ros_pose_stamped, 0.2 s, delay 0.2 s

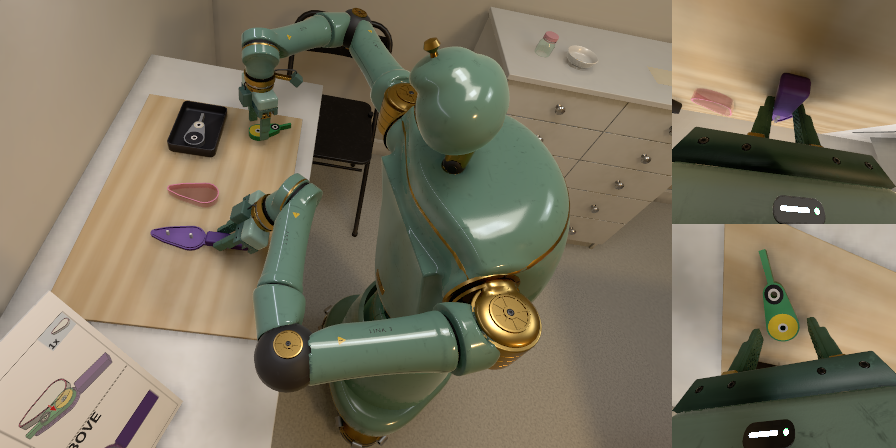R 402 -402 40, 0 0 -100, -27 96 0, 62. L 506 -83 28, 65 -16 -74, 25 97 0, 27. Base. Camera 499 437 791, -24 -56 -79, -97 20 16
right_pose: {position: {x: 0.4022, y: -0.4023, z: 0.0400}, orientation: {x: 0.139, y: -0.990, z: -0.002, w: 0.000}}
right_gripper: {position: 0.0625}
left_pose: {position: {x: 0.5057, y: -0.0828, z: 0.0279}, orientation: {x: 0.117, y: 0.926, z: -0.043, w: 0.357}}
left_gripper: {position: 0.0270}
base: {forward: 0.0000, left: 0.0000, turn_left: 0.000}

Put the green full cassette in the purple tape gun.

right_pose: {position: {x: 0.4032, y: -0.4040, z: 0.0291}, orientation: {x: 0.139, y: -0.990, z: -0.002, w: -0.001}}
left_pose: {position: {x: 0.5059, y: -0.0827, z: 0.0276}, orientation: {x: 0.118, y: 0.926, z: -0.042, w: 0.357}}
left_gripper: {position: 0.0000}
base: {forward: 0.0002, left: 0.0001, turn_left: 0.001}
